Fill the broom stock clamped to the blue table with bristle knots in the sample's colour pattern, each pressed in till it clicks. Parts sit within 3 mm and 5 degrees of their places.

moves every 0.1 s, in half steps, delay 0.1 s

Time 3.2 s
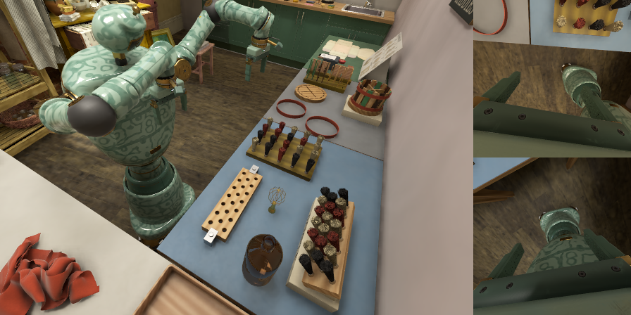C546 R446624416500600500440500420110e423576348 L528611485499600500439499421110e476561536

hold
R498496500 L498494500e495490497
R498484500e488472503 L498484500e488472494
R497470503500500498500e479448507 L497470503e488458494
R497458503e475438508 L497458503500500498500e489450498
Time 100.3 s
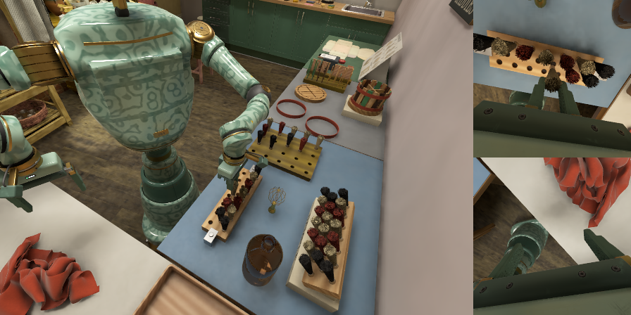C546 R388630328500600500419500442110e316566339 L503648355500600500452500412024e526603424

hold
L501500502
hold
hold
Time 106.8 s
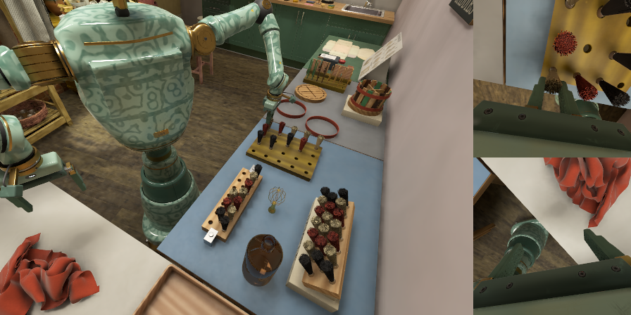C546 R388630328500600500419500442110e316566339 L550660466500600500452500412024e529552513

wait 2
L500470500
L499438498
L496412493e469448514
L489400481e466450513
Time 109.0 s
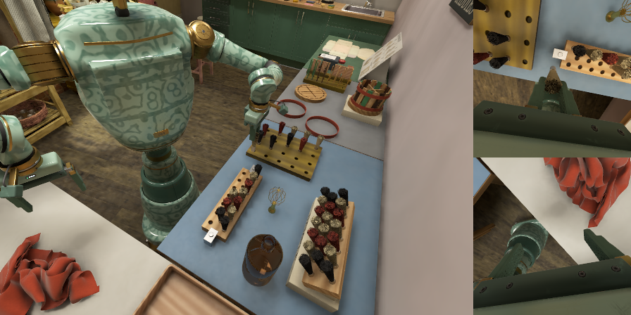C546 R388630328500600499419500442110e317566339 L522633400500600501452500412024e542598467

L458500395
L459506397e477492400
L464526403
L473548418
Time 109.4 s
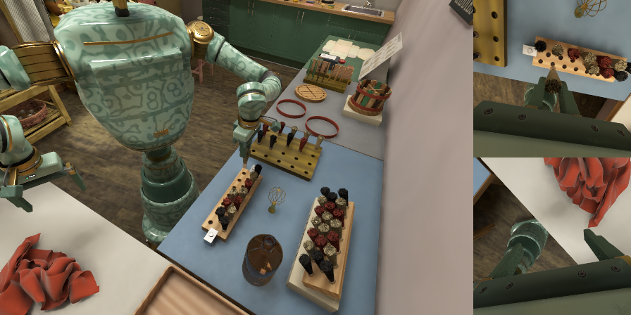C546 R388630328500600500419500442110e317566339 L513634377500600501452501413024e538597443

L486570448
L496574472
L503560489
L503540498497500499500e483536507
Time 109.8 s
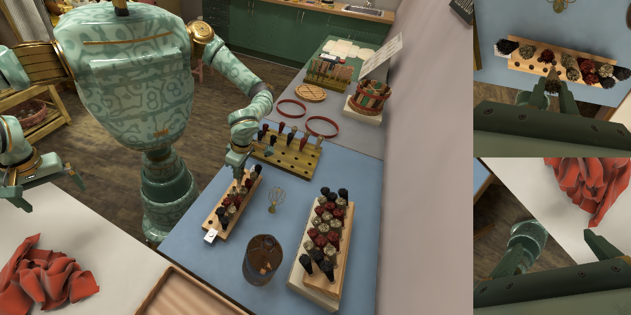C546 R388630328500600500419500441110e317566339 L509646365500600501451501413024e530605433

L503522501
hold
hold
hold
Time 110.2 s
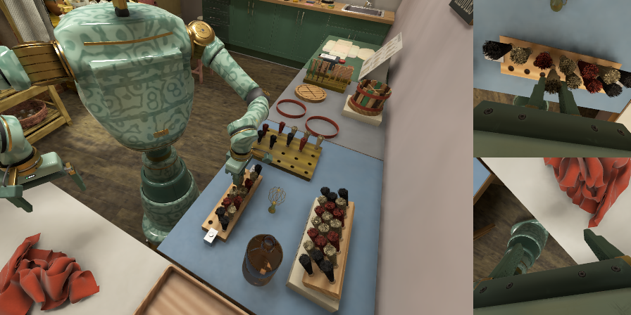C546 R388630328500600500419500442110e316566339 L509652364500600500451500413024e527610433

hold
hold
L501498502
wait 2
L499508503
L499516503
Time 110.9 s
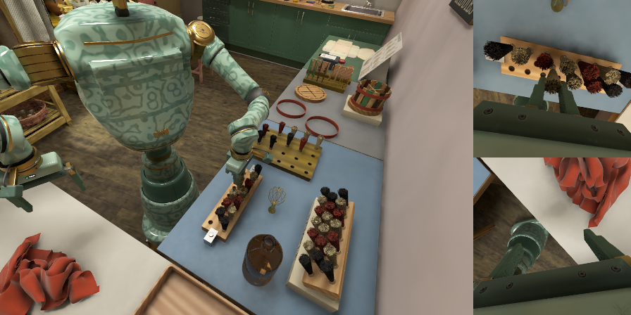C546 R388630328500600500419500442110e316566339 L509652364500600500452500413024e527610434

L498518501
L498518501
L498526501
L501532502
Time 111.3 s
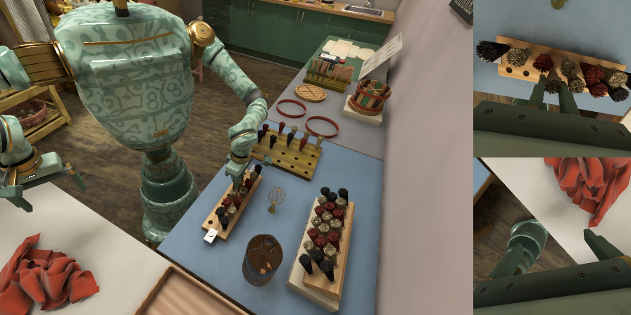C546 R388630328500600500419500442110e316566339 L509656365500600500452500413024e526612434

L500530500
L501522502
L501524502
L501522502
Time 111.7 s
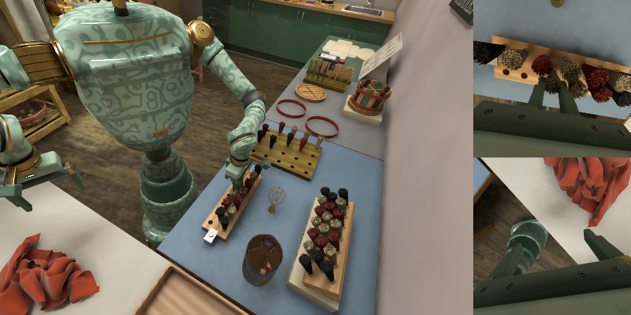C546 R387630329500600499419500442110e316566339 L509659364500600500452500412024e525614435

L501510502
L500496504
L500494504
hold
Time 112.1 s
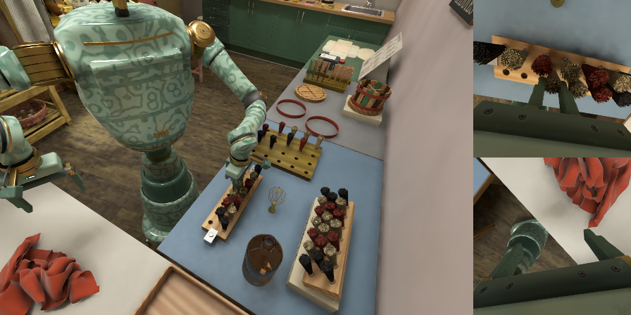C546 R388631328500600500419500442110e316567339 L509659364500600500452500412024e525614435

hold
hold
L499494503500500500510
L499494503500500500506
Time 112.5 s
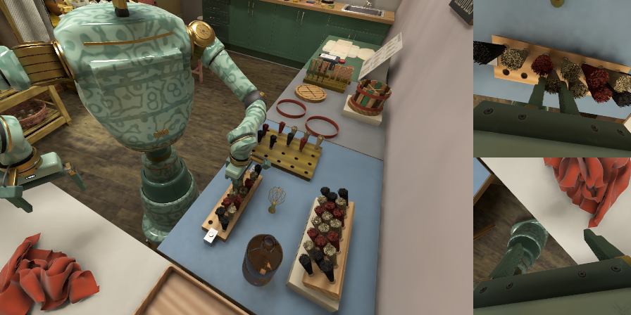C546 R388630328500600500419500442110e316566339 L509659364500600500452500413030e525614435

L501490502
L502466508
L507444519501500502512e525470507
L519450553e535472540
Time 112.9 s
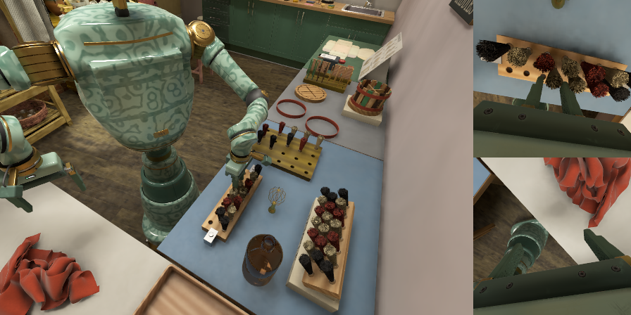C546 R388630328500600500419500442110e316566339 L509654365500600499451499413032e527612435

L531472589e542482577
L537492603e537490596
L540502604e530492603
L537504603e523488607
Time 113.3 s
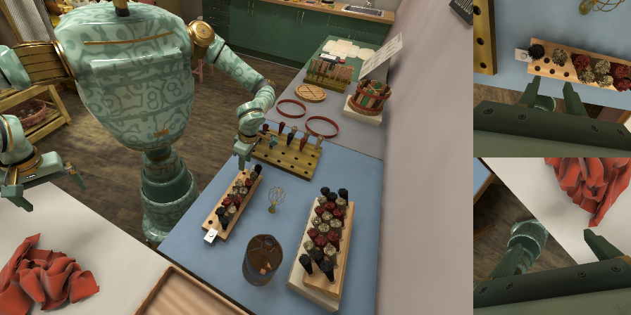C546 R388630328500600500419500441110e316566339 L516649383500600499452499412042e535608449

L535506604e515484609
L538506605e509476611
L540506604e502466612
L539506602e499454609
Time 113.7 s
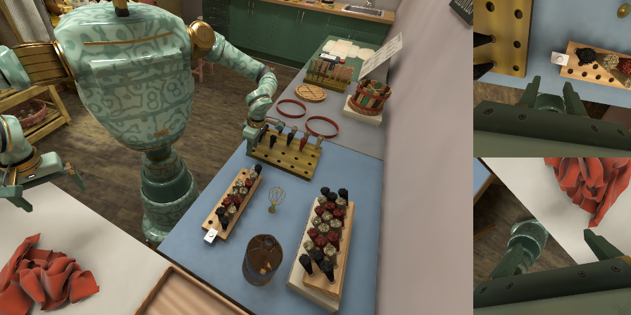C546 R388630328500600500419500442110e316566339 L524650405500600499452499412042e538605473

L537504603e494436605
L537504603503500501500
L537504603
L538506601
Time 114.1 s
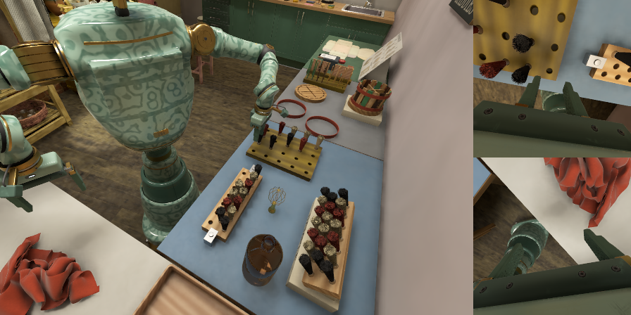C546 R388630328500600500419500442110e316566339 L533651427500600500452499412042e537591497

L537504596
L534500587
L530500575
L521500557
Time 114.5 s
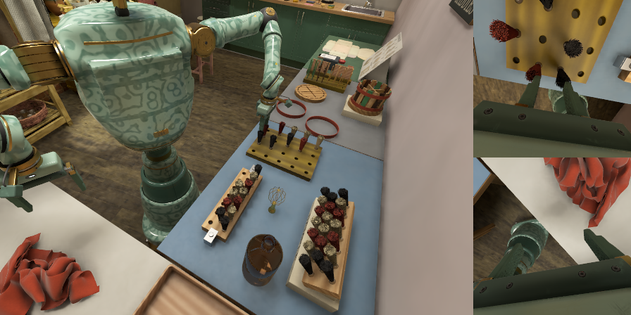C546 R388630328500600500419500442110e316566339 L540652446500600500451500413042e534559507

L515500538500498500500
L508500518
hold
hold
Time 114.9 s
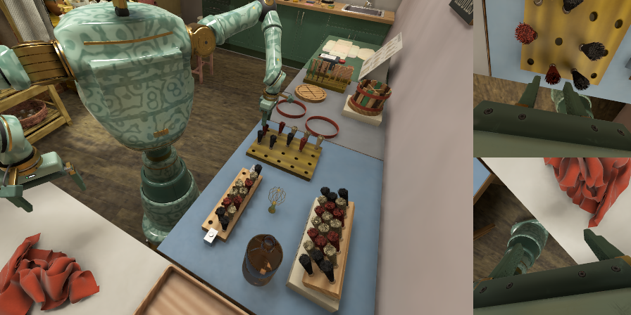C546 R388630328500600500419500442110e316566339 L543652453500600500452500412042e531549508

hold
hold
hold
L497500499
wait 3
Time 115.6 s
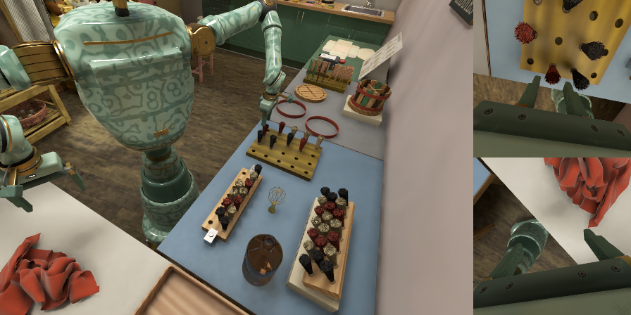C546 R388630328500600500419500442110e316566339 L543652453500600500452500412042e532550508

L500518500
L499536498
L500540500
L500530500
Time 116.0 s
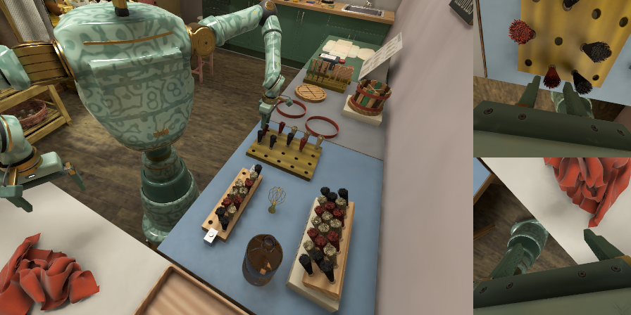C546 R388630328500600500419500442110e316566339 L543657453500600500452500412042e533553508

L498516501
hold
hold
L500498500500500500460
L500498500500500500460
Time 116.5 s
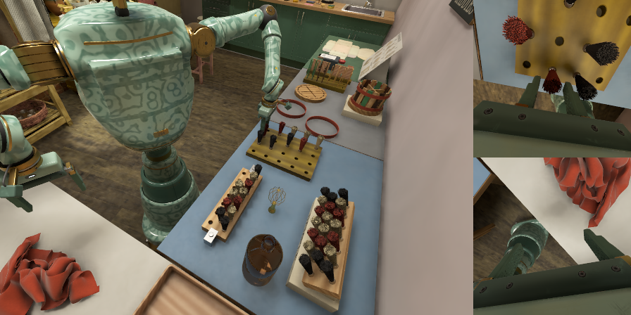C546 R388630328500600500419500442110e316566339 L543660453500600500452500412042e534557507

L500500500500500500460
L500500500
L500500500500500500461
hold
hold
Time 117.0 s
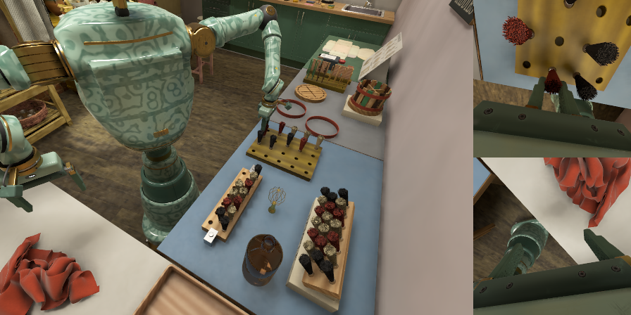C546 R388630328500600500419500442110e316566339 L543660453500600500452500412024e534557507

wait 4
Le495510512
Le492520518
Le495516515
Le495512512
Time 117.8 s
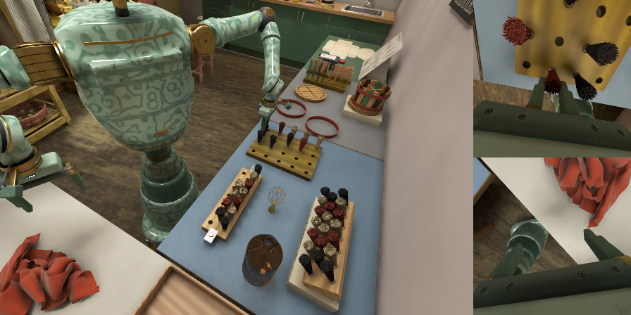C546 R388630328500600500419500442110e316566339 L543660453500600500452500412024e533559509

L499500503e494514513
Le492518514
hold
L500482500e493500511
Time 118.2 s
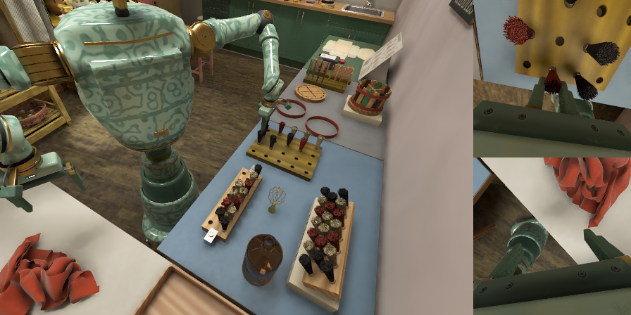C546 R388630328500600500419500442110e316567339 L543660453500600500451500413024e532562512

L498454501e484480521
L495424496
L493404488498500501500
L487404466
